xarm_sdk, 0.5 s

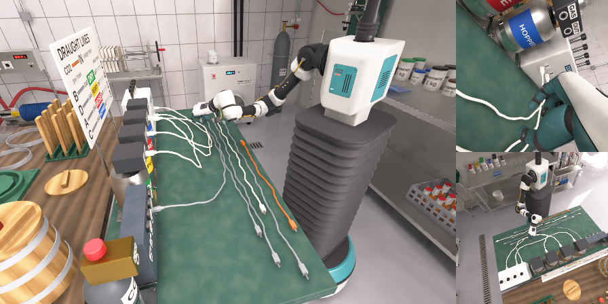R 399 -520 914, -14 -48 -87, 76 -61 22, 16, tips 15 25 124, 15 68 125, 7 44 74, -10 40 66, -21 39 60. Base. Camera 917 417 1444, -50 -66 -56, -80 60 -1
arm.set_servo_cartesian([399.2, -519.6, 914.0, 165.9, 26.6, 44.7])
arm.set_gripper_position(138)
arm.move_thumb(14.7, 25.4, 124.1)
arm.move_index(15.4, 68.2, 125.4)
arm.move_middle(6.6, 43.7, 73.9)
arm.move_ring(-9.8, 40.3, 65.9)
arm.move_little(-21.0, 38.7, 59.9)
base.move(0.0, 0.0, 0.0)

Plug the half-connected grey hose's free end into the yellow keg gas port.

arm.set_servo_cartesian([399.0, -519.8, 914.0, 165.9, 26.7, 44.7])
arm.set_gripper_position(136)
arm.move_thumb(14.8, 25.3, 124.0)
arm.move_index(15.4, 67.8, 125.3)
arm.move_middle(6.5, 43.9, 73.2)
arm.move_ring(-9.9, 40.4, 65.4)
arm.move_little(-20.8, 38.6, 59.9)
base.move(-35.7, -75.2, 0.0)
